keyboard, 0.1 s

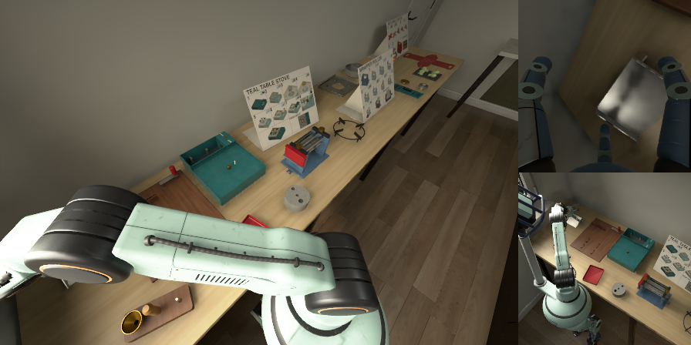R -610 624 206, -44 77 47, 54 64 -54, 142, tips 0 -82 147, 71 41 147, -71 41 147. Base. Camera 700, 0 78 63, 100 0 0

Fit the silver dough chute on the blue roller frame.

> d2 s3
